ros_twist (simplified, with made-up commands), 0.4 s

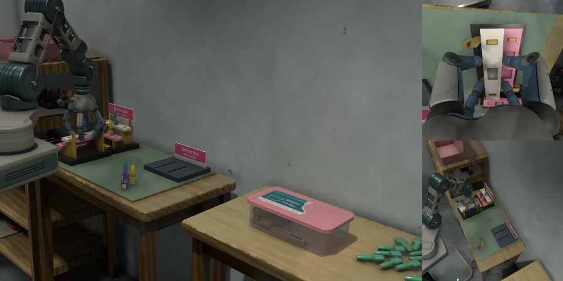R 531 155 111, 0 0 -100, 84 54 0, 65, tips 0 -42 157, 42 0 157, 0 42 157, -42 0 158. Camera -843 -1136 635, 85 45 -28, 48 -88 4

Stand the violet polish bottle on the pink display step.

twist: {linear: {x: 0.000, y: 0.000, z: 0.041}, angular: {x: 0.00, y: 0.00, z: 0.00}}
gripper: {position: 0.066}
thumb: {thumb_x: 0.000, thumb_y: -0.004, thumb_z: 0.000}
index: {index_x: 0.000, index_y: 0.000, index_z: 0.000}
middle: {middle_x: 0.000, middle_y: 0.004, middle_z: 0.000}
ring: {ring_x: 0.000, ring_y: 0.000, ring_z: 0.000}
